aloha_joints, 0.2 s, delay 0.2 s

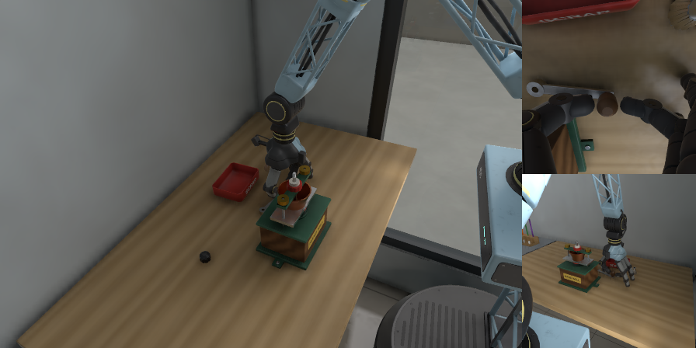R joints -1 38 -5 115 9 26 93, 655 -26 22, 2 1 -100, -23 -97 -2, 30, tips 0 -30 158, 30 99 174, 0 24 161, -30 99 175. Torso joints 481. Camera 366 763 767, 32 -70 -63, -93 -37 -6
[-0.021, 0.662, -0.088, 2.006, 0.157, 0.461, 1.620, 0.20, 0.000, -0.030, 0.158, 0.030, 0.099, 0.174, 0.000, 0.024, 0.161, -0.030, 0.099, 0.175, 0.481]

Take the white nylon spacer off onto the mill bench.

[-0.036, 0.560, -0.105, 2.004, 0.142, 0.570, 1.611, 0.22, 0.000, -0.030, 0.158, 0.030, 0.124, 0.158, 0.000, 0.027, 0.160, -0.030, 0.124, 0.158, 0.481]
